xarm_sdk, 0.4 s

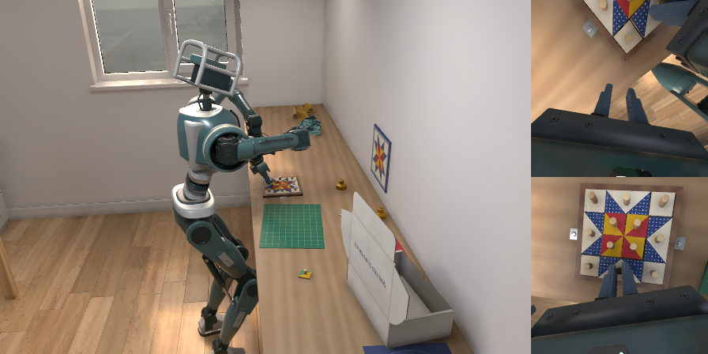R 302 72 41, 40 2 -91, 5 -100 0, 10. L 287 207 86, 0 0 -100, -94 -35 0, 25. Base. Camera -320 -1814 1026, 28 86 -44, 95 -32 -3
right.set_servo_cartesian([302.1, 71.6, 41.4, -180.0, -23.8, 3.1])
right.set_gripper_position(79)
left.set_servo_cartesian([287.2, 207.3, 86.1, 179.8, 0.0, -69.8])
left.set_gripper_position(197)
base.move(0.0, 0.0, 0.0)

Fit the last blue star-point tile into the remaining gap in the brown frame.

right.set_servo_cartesian([302.8, 71.3, 32.8, -180.0, -23.9, 3.1])
right.set_gripper_position(4)
base.move(0.2, -0.1, 0.0)
